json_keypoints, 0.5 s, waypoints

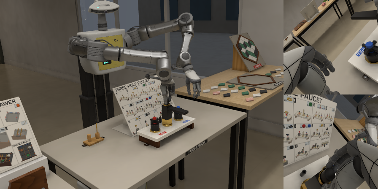R 662 -38 204, 1 0 -100, -50 87 0, 36, tips 14 24 134, 25 77 135, 6 77 135, -11 44 71. L 640 215 172, 0 0 -100, -97 26 0, 46, tips 14 -20 134, 26 -82 136, 7 -82 135, -11 -44 71. Base. Camera 1692 -1121 717, -72 63 -30, 67 74 -6
{"right": {"points": [661.1, -37.6, 324.3, 676.3, -62.0, 204.4, 648.0, -13.1, 204.1], "thumb": [14.2, 24.1, 134.3], "index": [25.4, 76.9, 135.4], "middle": [6.4, 76.6, 135.4], "ring": [-10.6, 43.6, 71.0]}, "left": {"points": [640.1, 215.3, 291.8, 607.9, 223.3, 171.8, 671.8, 206.3, 171.8], "thumb": [13.5, -19.6, 133.9], "index": [25.7, -81.9, 135.6], "middle": [6.5, -81.9, 135.5], "ring": [-10.7, -43.6, 71.1]}, "base": [0.0, 0.0, 0.000]}

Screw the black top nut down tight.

{"right": {"points": [660.9, -37.9, 323.4, 688.9, -36.7, 203.4, 632.6, -39.1, 203.4], "thumb": [14.1, 24.3, 134.2], "index": [25.7, 77.5, 135.4], "middle": [6.4, 76.5, 134.9], "ring": [-10.6, 43.9, 70.8]}, "left": {"points": [640.3, 215.8, 291.7, 607.7, 224.0, 171.8, 672.0, 206.8, 171.6], "thumb": [13.9, -19.1, 133.9], "index": [25.7, -81.6, 135.5], "middle": [6.5, -81.8, 135.5], "ring": [-10.8, -43.6, 71.2]}}
